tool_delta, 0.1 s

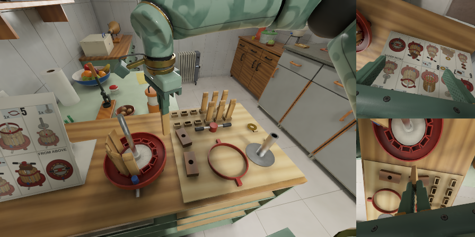R -42 245 302, -1 100 2, -56 -2 83, 6. L -421 175 103, -5 99 16, -96 0 -27, 110. Base. Head -16 43. Camera 1317, 0 69 73, 100 0 0

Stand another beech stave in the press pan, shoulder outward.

R558472503499501490494 L500500500 B500500500
